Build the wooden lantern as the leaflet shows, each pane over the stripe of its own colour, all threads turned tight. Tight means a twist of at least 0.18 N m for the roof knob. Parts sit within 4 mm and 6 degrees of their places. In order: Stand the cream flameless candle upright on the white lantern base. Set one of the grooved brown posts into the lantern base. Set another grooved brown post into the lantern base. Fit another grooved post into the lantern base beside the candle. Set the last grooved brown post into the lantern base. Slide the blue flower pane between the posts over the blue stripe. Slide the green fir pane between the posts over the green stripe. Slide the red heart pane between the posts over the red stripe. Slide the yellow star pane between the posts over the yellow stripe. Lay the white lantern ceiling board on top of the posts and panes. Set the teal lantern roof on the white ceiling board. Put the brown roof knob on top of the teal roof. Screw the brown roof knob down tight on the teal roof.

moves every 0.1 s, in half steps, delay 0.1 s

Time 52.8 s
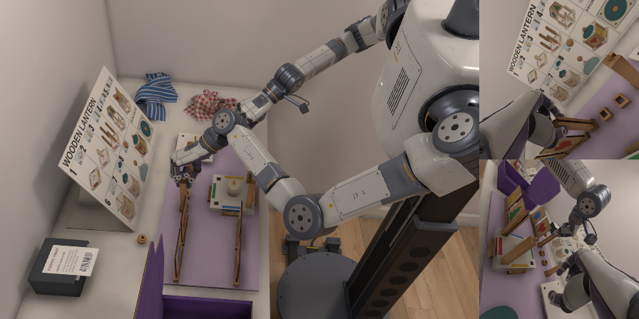C546 R517710480460592496436469429020t515523624i515570625m506544574r490540566l478539559e613658551 L477715430493593463600505495003t515467624i516442625m507456568r490460561l480462555e552674378

L500458500
L503440500500506500500
L509436501500516500500
L526444501500542500500e495498445
L540462502500568500500e504502412
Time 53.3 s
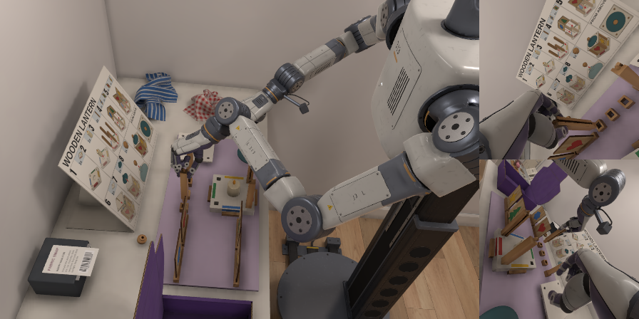C546 R517710480460592496436469429020t515523624i515570625m506544574r490540566l478539559e613658551 L478703431490593464599506487003t515467624i516442625m507456568r490460561l480462555e550673376

L552480500500584500500e510502394
L554488500500590500500e512494390
L554496500501592498500e509482391
L553500501501592498500e503468396
L552504503501592498500
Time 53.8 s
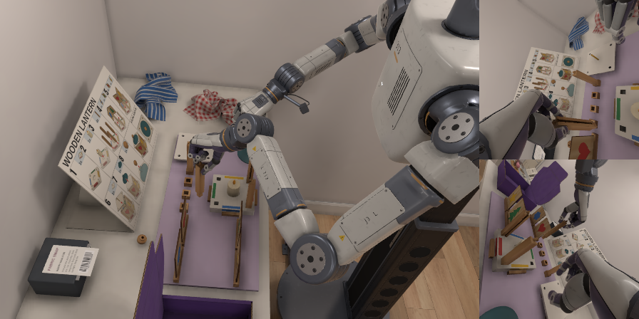C546 R517710480460592496436469429020t515523624i515570625m506544574r490540566l478539559e613658551 L490699431468592479564505424003t515467624i516441625m507456568r490460561l480462555e552672351

L549508500501590498500
L544520500502582497500
L536530498504570498500
L521538498503544500500
L508540499501520498500
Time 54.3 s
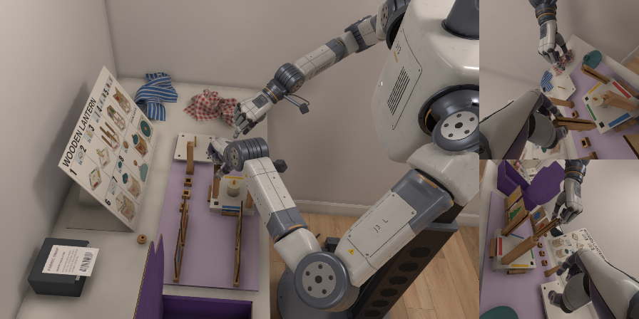C546 R517710480460592496436469429020t515523624i515570625m506544574r490540566l478539559e613658551 L501703433462592505500506400003t515467624i516441625m507456568r490460561l480462555e550661332

L503528500
hold
L500502500
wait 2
L500502500
L499506502503498500500
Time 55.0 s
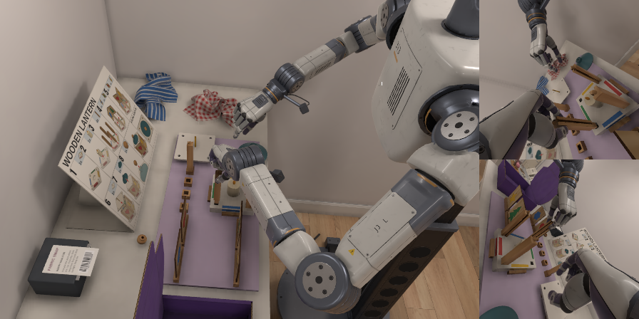C546 R517710480460592496436469429020t515523624i515570625m506544574r490540566l478539559e613658551 L501707432463593507496506400003t515467624i516441625m507456568r490460561l480462555e550661331

L499510502503496500500
L500512500
L500510500
L500512500
L500512500
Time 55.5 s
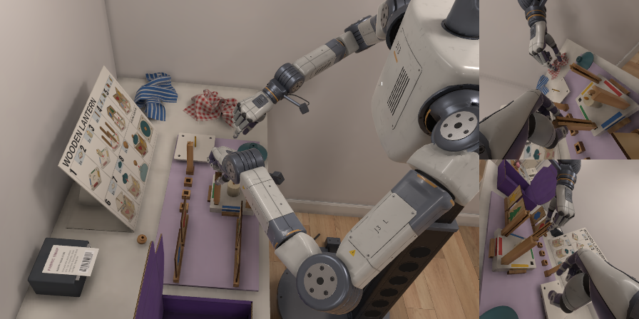C546 R517710480460592496436469429020t515523624i515570625m506544574r490540566l478539559e613658551 L501710433463593507498507400003t515467624i516441625m507456568r490460561l480462555e552662332

L500512500
L500510500
L500510500
L500512500
L500512500
